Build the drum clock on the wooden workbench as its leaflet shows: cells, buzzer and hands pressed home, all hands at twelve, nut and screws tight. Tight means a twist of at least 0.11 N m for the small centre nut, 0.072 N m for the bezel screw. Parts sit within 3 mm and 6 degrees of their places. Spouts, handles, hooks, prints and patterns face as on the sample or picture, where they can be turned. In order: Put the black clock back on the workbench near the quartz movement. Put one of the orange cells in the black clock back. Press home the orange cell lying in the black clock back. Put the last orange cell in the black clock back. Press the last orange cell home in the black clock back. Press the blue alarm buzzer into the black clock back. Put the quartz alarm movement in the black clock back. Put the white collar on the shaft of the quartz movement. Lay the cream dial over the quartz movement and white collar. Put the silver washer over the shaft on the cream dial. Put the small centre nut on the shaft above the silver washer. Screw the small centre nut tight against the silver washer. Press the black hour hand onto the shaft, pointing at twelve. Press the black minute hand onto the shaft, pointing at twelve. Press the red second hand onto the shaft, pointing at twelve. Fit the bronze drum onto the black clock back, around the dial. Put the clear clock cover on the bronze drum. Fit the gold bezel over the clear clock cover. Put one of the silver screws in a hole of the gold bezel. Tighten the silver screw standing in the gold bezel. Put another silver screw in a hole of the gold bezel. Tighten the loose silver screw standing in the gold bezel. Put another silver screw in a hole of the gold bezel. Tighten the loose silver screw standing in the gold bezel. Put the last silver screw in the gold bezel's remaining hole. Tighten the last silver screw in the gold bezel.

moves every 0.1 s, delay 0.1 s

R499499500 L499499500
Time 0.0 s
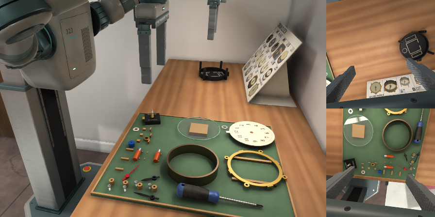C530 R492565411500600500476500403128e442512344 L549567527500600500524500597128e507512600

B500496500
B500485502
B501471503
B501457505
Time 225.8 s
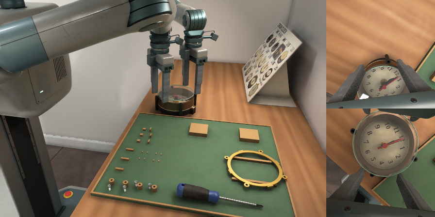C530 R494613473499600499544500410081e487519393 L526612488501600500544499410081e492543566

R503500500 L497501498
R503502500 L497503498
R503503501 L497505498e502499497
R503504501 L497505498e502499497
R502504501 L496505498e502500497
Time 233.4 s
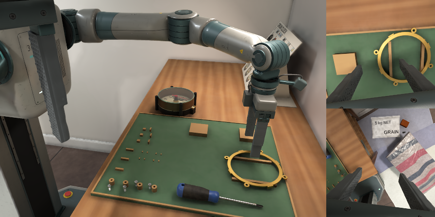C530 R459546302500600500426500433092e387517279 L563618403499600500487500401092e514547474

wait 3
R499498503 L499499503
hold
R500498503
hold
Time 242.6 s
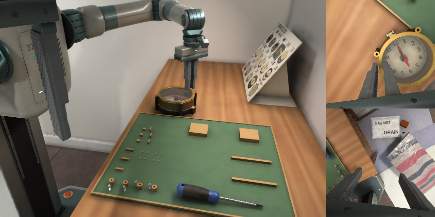C530 R459545302500600500426500433092e387517279 L524611490500600501416500445013e491545568

L478475457500507500500
L470484442500509500500e529486458
L465491433500510500500e533486448
L463496430500510500500
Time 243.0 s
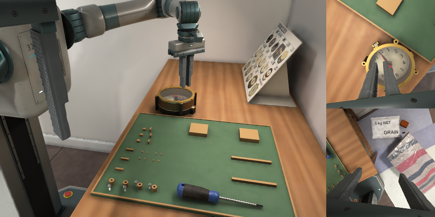C530 R459545302500600500426500433092e387517279 L518604476500600501412501452013e497541560

L462498429500511500500
L462499429499511500500
L462500429499511501500
L462500429499510501500e523495424
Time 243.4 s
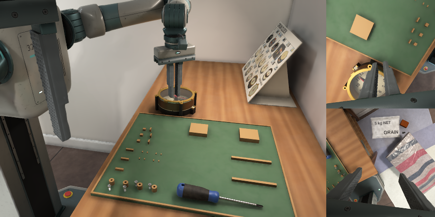C530 R459546302500600500426500433092e387517279 L506603452501600501407501463013e508537539

L462500428499510501500e518493419
L462499428499510500500
L462499429499510500500
L462499429499510500500
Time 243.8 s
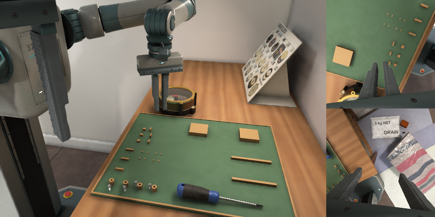C530 R459546302500600500426500433092e387517279 L494603428500600501403500474013e515535513

L462500429499511500500
L462500429499511500500
L462499429499511500500
L462499429499510500500
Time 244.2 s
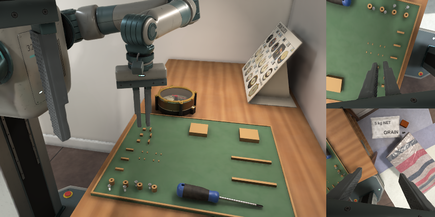C530 R459546302500600500426500433092e387517279 L482603405500600501401500486013e515534486

L462500429499510500500
L464505432499510500500
L466514436499510500500
L472525448499509500500
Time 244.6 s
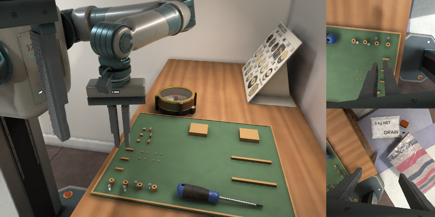C530 R459546302500600500426500433092e387517280 L470604381500600501400500498013e509534460

L480535463499508500500
L489537478499506500500
L495531490
L498520497
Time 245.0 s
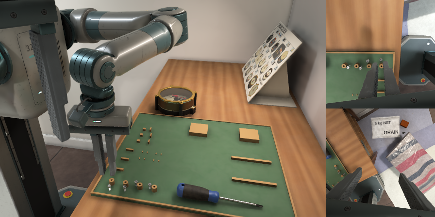C530 R459546302500600500426500433092e387517280 L464615369500600501400500506013e502541445

L499510500
hold
hold
hold
